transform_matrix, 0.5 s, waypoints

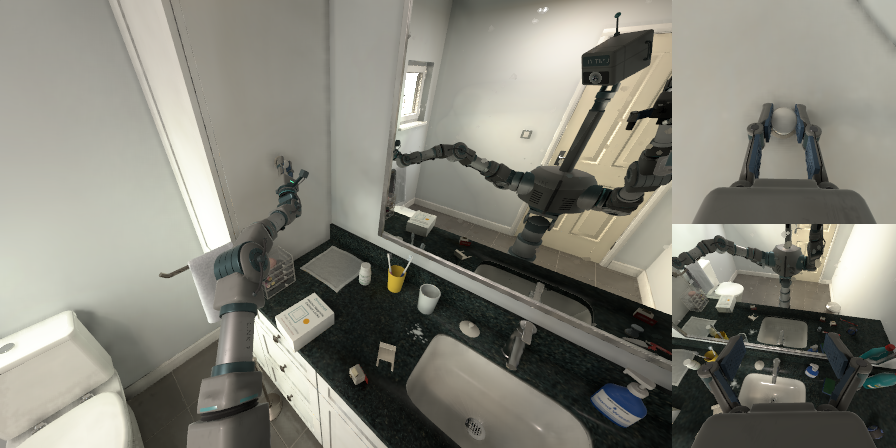R 644 -105 1596, 90 11 -42, 15 -99 8, 96. L 591 819 1424, 51 71 49, 77 -12 -62, 27. Base. Head 43 31. Camera 72 67 1700, 62 58 -53, 68 -73 0
right matrix: 0.401 0.150 0.904 0.644 0.132 -0.986 0.106 -0.105 0.906 0.077 -0.415 1.596; gripper: 0.096
left matrix: 0.381 0.774 0.506 0.591 -0.691 -0.125 0.712 0.819 0.614 -0.621 0.487 1.424; gripper: 0.027
base: 0.000 0.000 0.000
head: 0.749 0.549

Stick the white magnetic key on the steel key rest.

right matrix: 0.401 0.150 0.904 0.644 0.132 -0.986 0.105 -0.106 0.906 0.077 -0.415 1.596
left matrix: 0.382 0.773 0.506 0.591 -0.691 -0.125 0.712 0.823 0.614 -0.622 0.487 1.424; gripper: 0.000
